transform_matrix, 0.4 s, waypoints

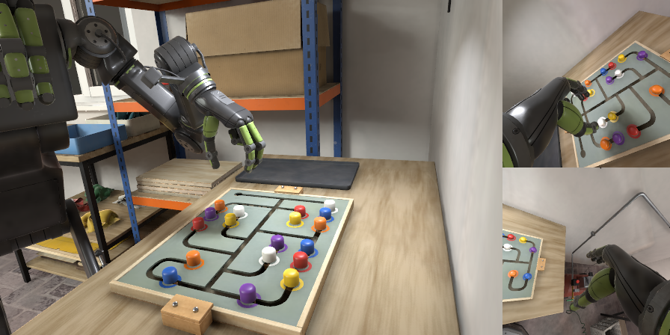R 510 10 312, 0 0 -100, 100 0 0, 96, tips 15 -12 123, 21 106 124, 4 106 125, -13 107 122, -28 104 102. L 428 314 139, 0 0 -100, -90 -45 0, 57, tips 15 -11 124, 23 -83 125, 6 -83 125, -10 -41 65, -22 -40 58. Base. Camera 945 -40 329, -75 58 -31, 63 77 -8
right matrix: 0.000 1.000 -0.001 0.510 1.000 0.000 -0.002 0.010 -0.002 -0.001 -1.000 0.312; gripper: 0.096; thumb: 0.015 -0.012 0.123; index: 0.021 0.106 0.124; middle: 0.004 0.106 0.125; ring: -0.013 0.107 0.122; little: -0.028 0.104 0.102
left matrix: 0.445 -0.895 0.004 0.428 -0.895 -0.445 0.003 0.314 -0.001 -0.005 -1.000 0.139; gripper: 0.057; thumb: 0.015 -0.011 0.124; index: 0.023 -0.083 0.125; middle: 0.006 -0.083 0.125; ring: -0.010 -0.041 0.065; little: -0.022 -0.040 0.058
base: 0.000 0.000 0.000

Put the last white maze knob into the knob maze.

right matrix: 0.000 1.000 -0.002 0.511 1.000 0.000 -0.002 0.010 -0.002 -0.002 -1.000 0.312
left matrix: 0.446 -0.895 -0.005 0.416 -0.895 -0.446 0.002 0.318 -0.004 0.003 -1.000 0.132; index: 0.023 -0.082 0.126; ring: -0.010 -0.040 0.066; little: -0.021 -0.039 0.060
